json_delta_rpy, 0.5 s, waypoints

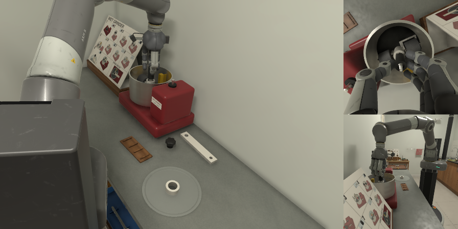R 679 -304 230, 5 0 -100, 100 0 5, 26, tips 0 -26 176, 30 21 177, 0 24 178, -30 20 177. Base. Camera -336 -137 691, 79 -23 -57, -20 -97 12

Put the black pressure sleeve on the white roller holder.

{"arm": {"position": {"x": 0.0, "y": 0.0, "z": -10.0}, "rotation": {"roll": 0.2, "pitch": 0.0, "yaw": 0.0}, "thumb": {"thumb_x": 0.0, "thumb_y": -0.9, "thumb_z": -0.1}, "index": {"index_x": 0.0, "index_y": -0.1, "index_z": 0.5}, "middle": {"middle_x": 0.0, "middle_y": 1.1, "middle_z": 0.0}, "ring": {"ring_x": 0.0, "ring_y": -0.1, "ring_z": -0.1}}, "base": {"forward": 0.1, "left": 0.0, "turn_left": 0.1}}
